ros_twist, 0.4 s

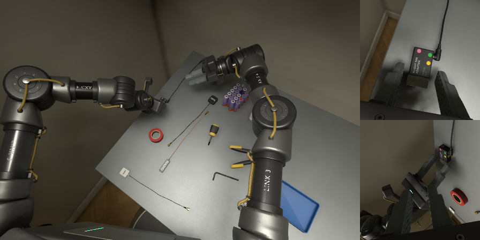R 682 -87 145, -18 90 -40, -19 -43 -88, 22. L 625 53 31, 46 -18 -87, -35 -93 0, 44. Base. Camera 206 -153 793, 41 12 -90, 12 -99 -7

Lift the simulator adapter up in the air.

right_twist: {linear: {x: 0.000, y: 0.000, z: 0.000}, angular: {x: 0.00, y: 0.00, z: 0.00}}
right_gripper: {position: 0.022}
left_twist: {linear: {x: 0.014, y: -0.005, z: -0.022}, angular: {x: 0.00, y: 0.00, z: 0.00}}
left_gripper: {position: 0.044}
cmd_vel: {linear: {x: 0.000, y: 0.000}, angular: {z: 0.000}}
